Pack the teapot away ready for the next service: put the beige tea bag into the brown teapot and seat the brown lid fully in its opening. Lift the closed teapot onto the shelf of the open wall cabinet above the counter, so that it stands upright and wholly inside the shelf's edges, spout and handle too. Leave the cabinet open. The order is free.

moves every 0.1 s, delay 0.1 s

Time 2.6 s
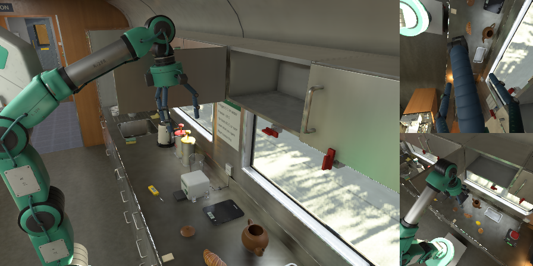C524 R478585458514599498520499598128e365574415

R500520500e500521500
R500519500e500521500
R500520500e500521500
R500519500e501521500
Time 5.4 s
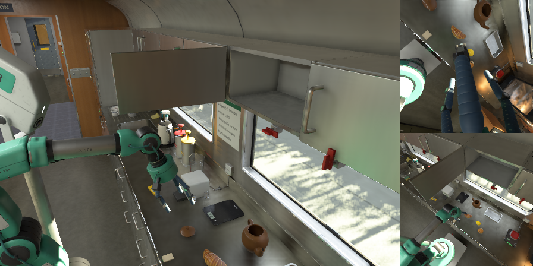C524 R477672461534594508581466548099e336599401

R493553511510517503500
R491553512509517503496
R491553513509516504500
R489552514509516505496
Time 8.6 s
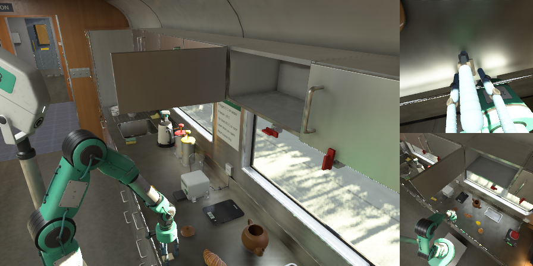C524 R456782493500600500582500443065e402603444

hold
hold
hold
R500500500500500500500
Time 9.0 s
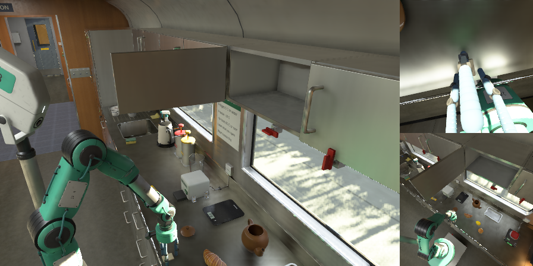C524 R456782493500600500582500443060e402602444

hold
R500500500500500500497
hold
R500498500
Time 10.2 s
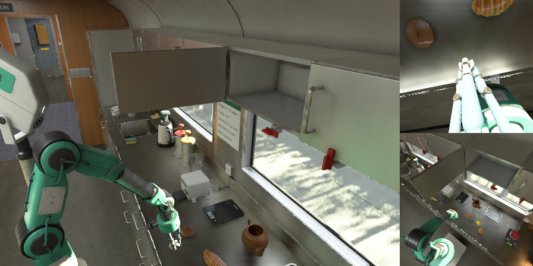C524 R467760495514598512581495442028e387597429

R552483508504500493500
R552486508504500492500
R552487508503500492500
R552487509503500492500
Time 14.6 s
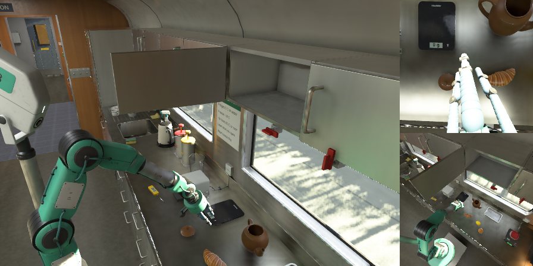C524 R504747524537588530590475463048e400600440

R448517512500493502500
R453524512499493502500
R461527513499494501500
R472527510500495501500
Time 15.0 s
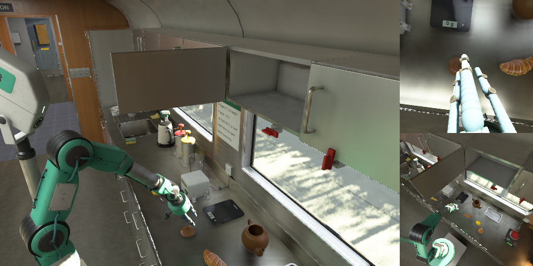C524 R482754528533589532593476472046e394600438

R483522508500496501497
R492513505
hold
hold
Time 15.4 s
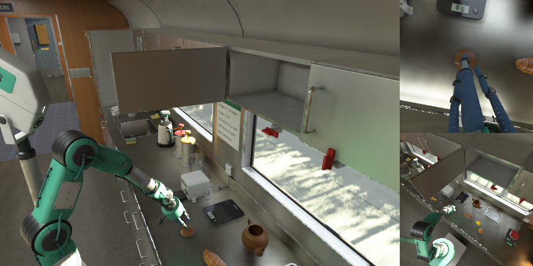C524 R474763532530589533594476477046e395602443

hold
hold
hold
R503509503500500501495
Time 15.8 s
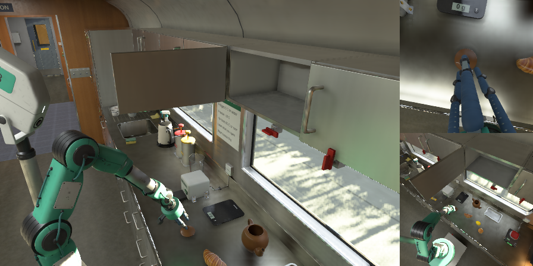C524 R474763532530589533595477477043e396602443

R506517507500500501493
R509522509
R507520508501501500500
R506518506
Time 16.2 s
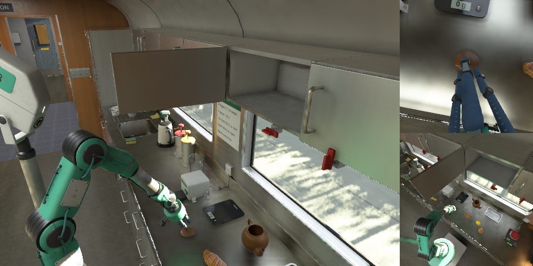C524 R476770534529590533595478477036e401604448

R505514506
R502507503
hold
hold
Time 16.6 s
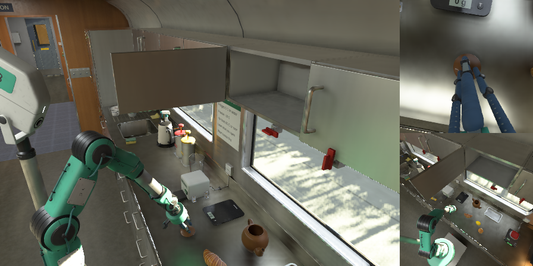C524 R478775536529590533595478476036e405607454

R500499500500500500464
hold
hold
hold
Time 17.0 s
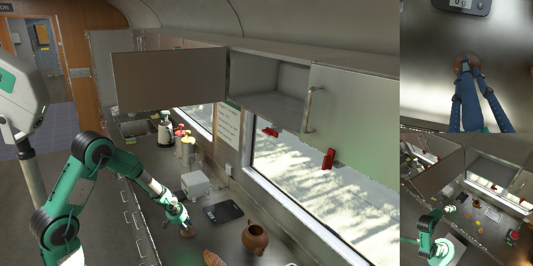C524 R478775536529590534595478476036e405607453

R500500500
hold
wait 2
R500498500
R502490500
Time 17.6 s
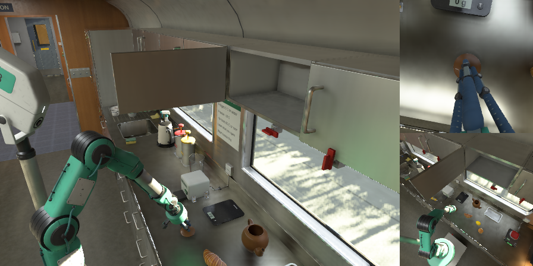C524 R478775536529590534595478476020e405607453

R504478499500502500500
R508465497500504500500
R513458495500505500500
R524456493500507500500
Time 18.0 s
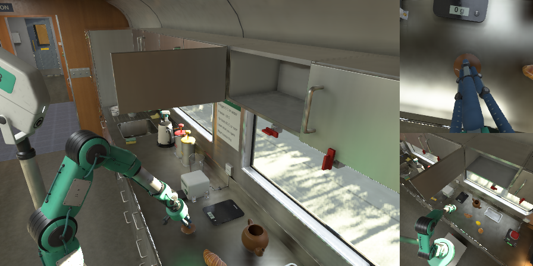C524 R479769536530590533594478474020e401604449

R533460491499509500500
R541469489499511500500
R546476487500512499500
R549480486500512499500
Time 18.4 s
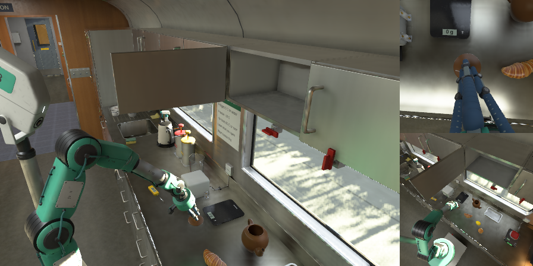C524 R492750532533590529590479462020e398601442

R550483486499512499500
R550484486499512499500
R551485486500511499500
R551487485500511499500
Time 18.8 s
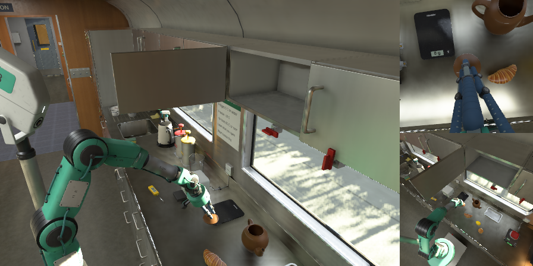C524 R513743526538590523582479448020e404602444

R552491485500510499500
R552494486500509499500
R552496485499509499500
R553499485499508499500
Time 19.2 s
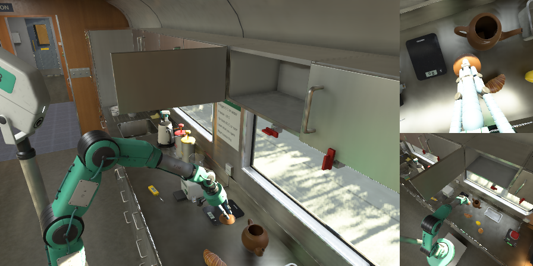C524 R534738520540590517574479436020e414604446

R552503485500507499500
R550505486500506499500
R546506487500506499500
R537506490500505499500
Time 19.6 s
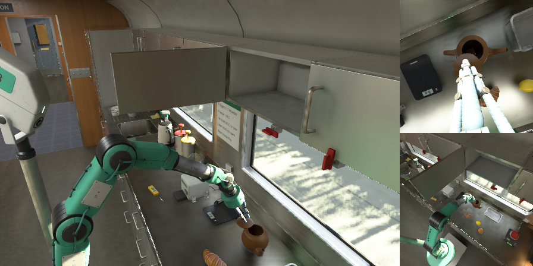C524 R556739514542590513567479429020e428610449

R527504492
R514502497500501498500
hold
hold
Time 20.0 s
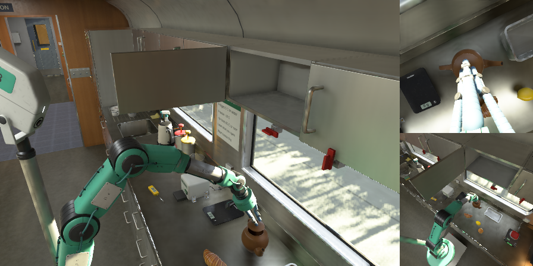C524 R568741510543590511564478426020e436614451

hold
R499506499
R499512500499500501500
R500514500
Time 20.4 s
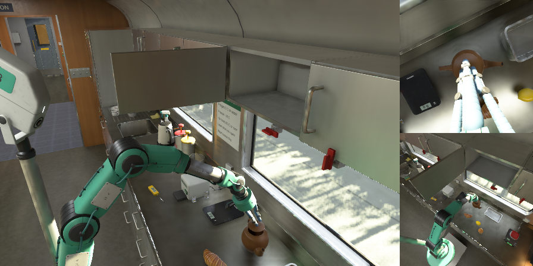C524 R567741511544589511563478426020e436614451

R500511500
R499508499
R499508500500500500525
R500505500
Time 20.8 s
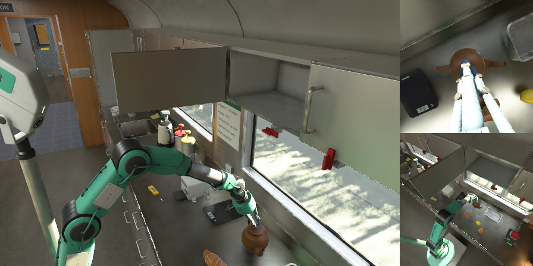C524 R567746510543590510564478426020e438616452

hold
R500500500
hold
hold
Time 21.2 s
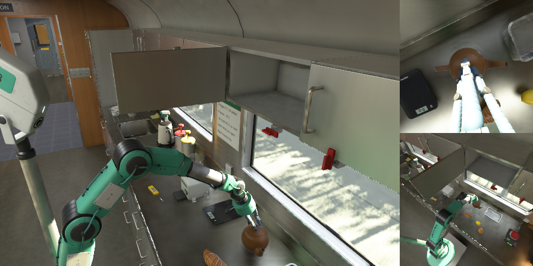C524 R567748510543590510564478426034e438616453

hold
hold
R498489499
R495478500500499499500
R493473508499496494500
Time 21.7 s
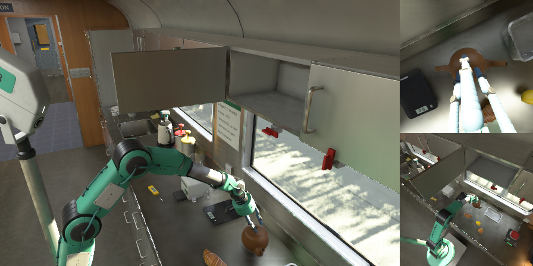C524 R567747510543590510564478426045e438615452

R492478516496493489500
R489488521494491486500
R486495521494490485497e481494505
R485502522494491485497e483500506
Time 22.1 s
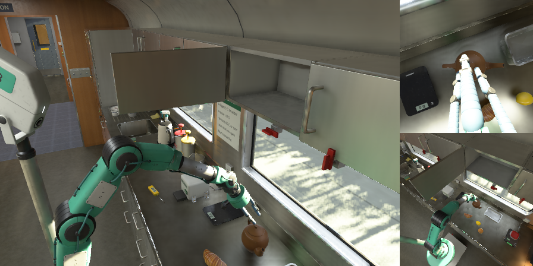C524 R564738516554584510566465433045e429612452

R485505522493491486500
R484507521492492486500
R484505521492492485497
R483508521491493485500
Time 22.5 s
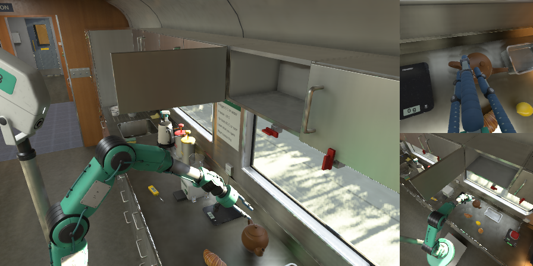C524 R557740525569572510564445447042e422614455

R485510521490493485500
R486512519489494485500
R488514518489494485500
R491519516488495485500
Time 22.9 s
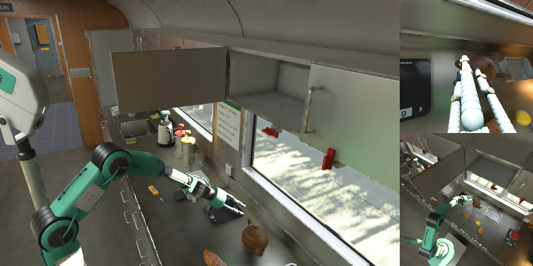C524 R550744534582557507555426462041e417622459

R494523513488496486500
R497529509488496487500
R501531506488497487500
R503531502490498489500
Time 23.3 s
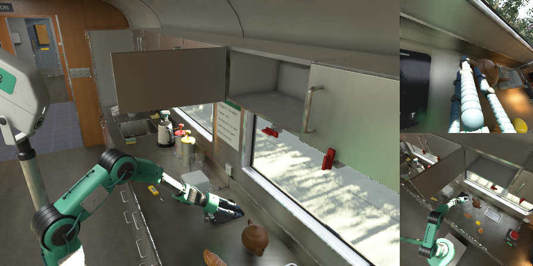C524 R548753539591540505541411480041e419634468

R504526501492499492500
R503515498496499495500
hold
Re495509495
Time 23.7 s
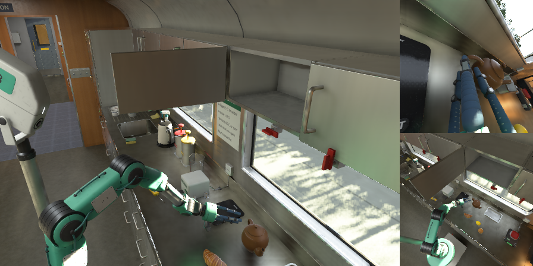C524 R549764540595530502530405492041e424644476

Re495507495
hold
hold
R509503500
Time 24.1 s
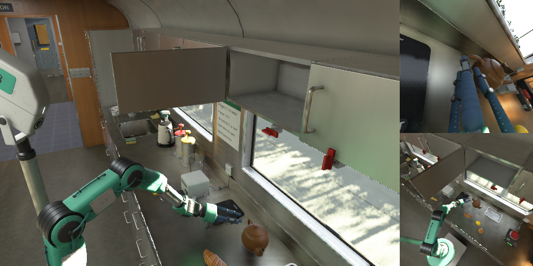C524 R549764540596529502529405492041e424646475

R518505500499501500500
R523507500
R522506501
R521506500
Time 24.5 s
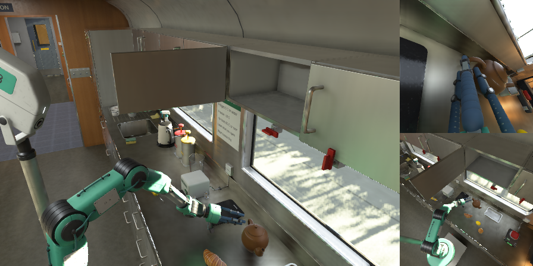C524 R554766540596529501529405492041e428649477

R520507500
R517505501
R515504500
R509502500
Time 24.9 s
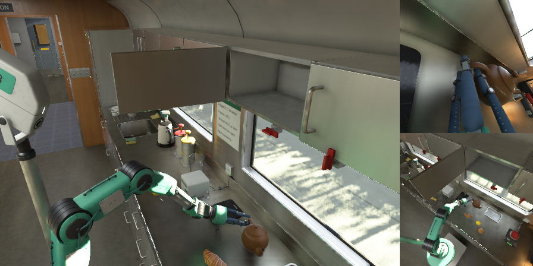C524 R563769540596529501529405492041e433652478

hold
hold
R499499500500500500460
hold
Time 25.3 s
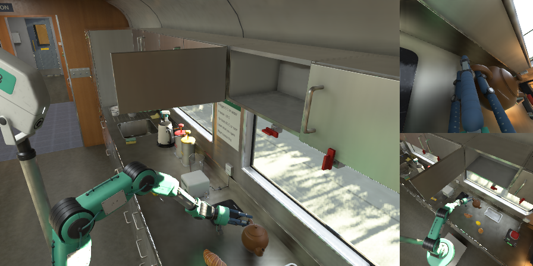C524 R566770540596529501529405492041e434654478

hold
hold
hold
hold
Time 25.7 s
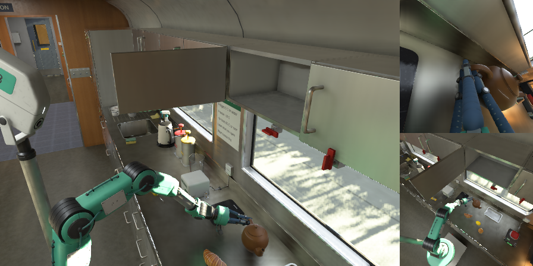C524 R566770540596529501529405492018e434653478

R500497500
R500493500496499500500
R500486500494498500500
R500478500
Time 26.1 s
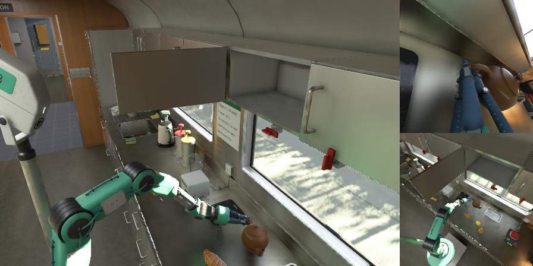C524 R566769540595530502530405492017e434653478

R500473500
R499473500495500499500
R499478500
R500486500
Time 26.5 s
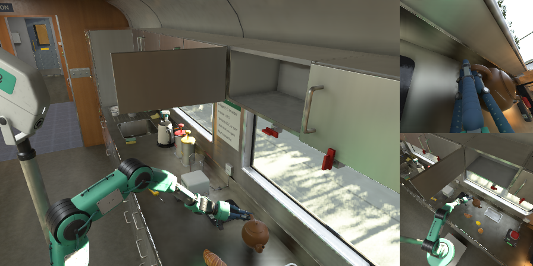C524 R566761540595530502530405494019e431647475

hold
hold
hold
R499498499496500499500
